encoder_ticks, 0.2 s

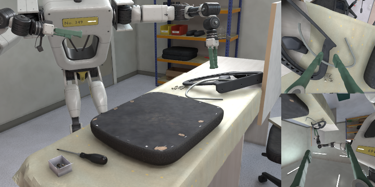R joints 91 42 -35 114 -65 37 -120, 465 -71 397, -25 93 -27, -94 -30 -14, 124. L joints 103 83 -66 80 -84 -1 -55, 505 715 154, 23 -2 -97, 62 -77 16, 36. Torso joints 414. Camera 1885 -186 580, -90 28 -34, 31 95 -4
3084,2530,1650,3344,1311,2472,680,124,3225,2995,1298,2953,1095,2033,1424,36,414

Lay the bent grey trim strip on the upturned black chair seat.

3085,2530,1651,3345,1311,2472,682,124,3353,2980,1141,2965,1092,1977,1531,36,412
